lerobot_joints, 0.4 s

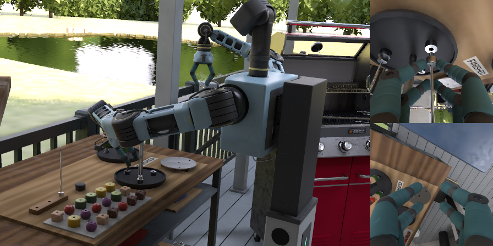R joints 123 68 -97 94 -76 112 -1, 442 -373 338, -1 0 -100, -88 -48 0, 27, tips 19 -22 131, 19 22 131, -19 22 131, -19 -22 131. L joints 69 21 -72 63 -79 89 -1, 501 46 83, -35 -43 -84, 77 -63 0, 12, tips 18 14 131, 19 -14 131, -19 -6 130, -19 6 130. Torso joints 745. Base. Camera -467 1403 639, 47 -85 -24, -87 -50 6
{"right_j1.pos": 122.5, "right_j2.pos": 68.0, "right_j3.pos": -97.0, "right_j4.pos": 94.1, "right_j5.pos": -75.6, "right_j6.pos": 112.2, "right_j7.pos": -0.5, "right_grip.pos": 24, "right_thumb_x.pos": 18.6, "right_thumb_y.pos": -21.6, "right_thumb_z.pos": 131.3, "right_index_x.pos": 18.6, "right_index_y.pos": 21.6, "right_index_z.pos": 131.3, "right_middle_x.pos": -18.6, "right_middle_y.pos": 21.6, "right_middle_z.pos": 131.3, "right_ring_x.pos": -18.6, "right_ring_y.pos": -21.9, "right_ring_z.pos": 131.3, "left_j1.pos": 68.6, "left_j2.pos": 21.2, "left_j3.pos": -72.4, "left_j4.pos": 62.6, "left_j5.pos": -78.7, "left_j6.pos": 89.3, "left_j7.pos": -1.4, "left_grip.pos": 11, "left_thumb_x.pos": 18.2, "left_thumb_y.pos": 14.1, "left_thumb_z.pos": 131.2, "left_index_x.pos": 18.6, "left_index_y.pos": -13.9, "left_index_z.pos": 130.5, "left_middle_x.pos": -18.6, "left_middle_y.pos": -6.1, "left_middle_z.pos": 130.0, "left_ring_x.pos": -18.6, "left_ring_y.pos": 5.6, "left_ring_z.pos": 130.1, "t1.pos": 745.1, "forward.pos": 0.0, "left.pos": 0.0, "turn_left.pos": 0.0}

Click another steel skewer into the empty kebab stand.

{"right_j1.pos": 122.5, "right_j2.pos": 68.0, "right_j3.pos": -97.0, "right_j4.pos": 94.0, "right_j5.pos": -75.6, "right_j6.pos": 112.2, "right_j7.pos": -0.5, "right_grip.pos": 24, "right_thumb_x.pos": 18.6, "right_thumb_y.pos": -21.8, "right_thumb_z.pos": 131.3, "right_index_x.pos": 18.6, "right_index_y.pos": 22.0, "right_index_z.pos": 131.3, "right_middle_x.pos": -18.6, "right_middle_y.pos": 22.0, "right_middle_z.pos": 131.3, "right_ring_x.pos": -18.6, "right_ring_y.pos": -22.3, "right_ring_z.pos": 131.3, "left_j1.pos": 67.4, "left_j2.pos": 21.6, "left_j3.pos": -72.2, "left_j4.pos": 62.5, "left_j5.pos": -78.7, "left_j6.pos": 88.1, "left_j7.pos": -2.9, "left_grip.pos": 0, "left_thumb_x.pos": 18.2, "left_thumb_y.pos": 7.9, "left_thumb_z.pos": 129.3, "left_index_x.pos": 18.6, "left_index_y.pos": -3.9, "left_index_z.pos": 126.5, "left_middle_x.pos": -18.6, "left_middle_y.pos": 1.5, "left_middle_z.pos": 126.6, "left_ring_x.pos": -18.6, "left_ring_y.pos": -2.0, "left_ring_z.pos": 126.7, "t1.pos": 745.1, "forward.pos": -0.1, "left.pos": 0.1, "turn_left.pos": 0.0}
